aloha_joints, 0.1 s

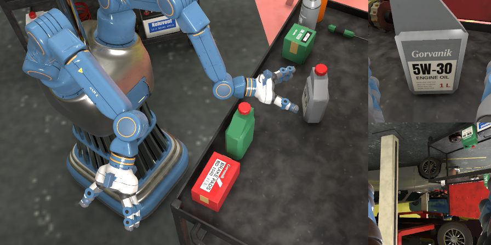R joints -22 32 -38 84 -60 56 11, 558 -435 1120, 19 -76 -62, 98 19 7, 115, tips 0 -70 116, 15 68 117, -15 69 117. L joints -17 60 -19 92 50 -62 64, 691 237 964, 81 58 -14, 58 -81 1, 115, tips 0 72 116, 16 -71 118, -16 -71 118. Torso joints 149. Camera 1012 -610 2155, -37 39 -84, 79 60 -7
[-0.297, 1.053, -0.338, 1.602, 0.871, -1.083, 1.118, 1.00, 0.000, 0.072, 0.116, 0.016, -0.071, 0.118, -0.016, -0.071, 0.118, -0.376, 0.567, -0.656, 1.463, -1.040, 0.982, 0.193, 1.00, 0.000, -0.070, 0.116, 0.015, 0.068, 0.117, -0.015, 0.069, 0.117, 0.149]

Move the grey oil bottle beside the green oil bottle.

[-0.278, 1.069, -0.340, 1.557, 0.865, -1.057, 1.107, 1.00, 0.000, 0.071, 0.115, 0.016, -0.070, 0.118, -0.016, -0.070, 0.117, -0.375, 0.569, -0.655, 1.460, -1.039, 0.983, 0.192, 1.00, 0.000, -0.069, 0.116, 0.015, 0.069, 0.117, -0.015, 0.068, 0.117, 0.149]
